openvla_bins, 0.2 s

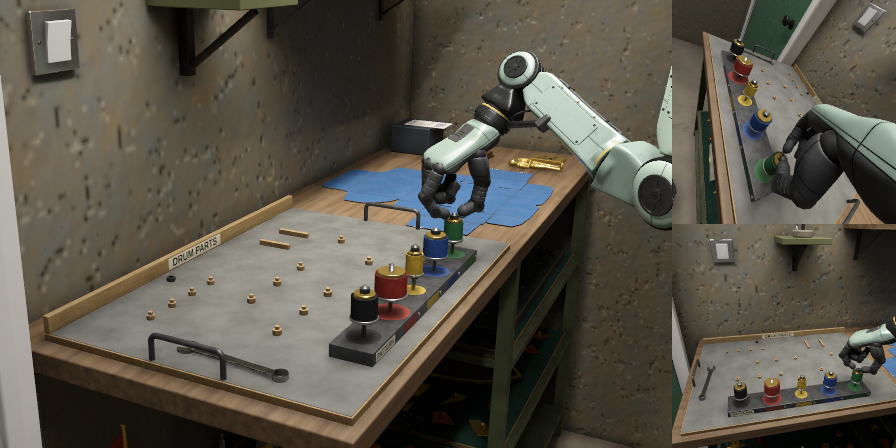R 195 -9 1386, -2 95 31, -96 8 -29, 5, tips 22 39 129, 24 73 131, 8 52 90, -14 49 80. Base. Camera 514, 1 -95 -31

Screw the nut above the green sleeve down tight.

128 128 128 129 105 121 9 128 129 128 128 127 128 128 128 128 128 128 128 128 128 128
